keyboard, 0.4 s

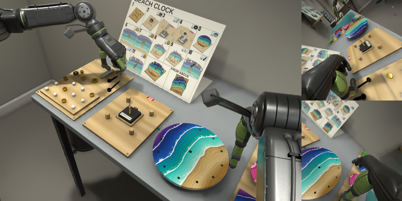R 230 416 314, -1 100 0, 47 1 88, 96, tips 15 -12 123, 21 106 124, 4 106 125, -13 107 122, -28 104 102. L -109 493 676, 5 100 0, -86 4 51, 13, tips 17 -27 106, 17 -67 108, 6 -43 74, -10 -40 66, -22 -39 60. Base. Camera 571, 4 68 73, 100 -6 0

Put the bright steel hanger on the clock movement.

L> a36 f7 w69 k1 e5 j1
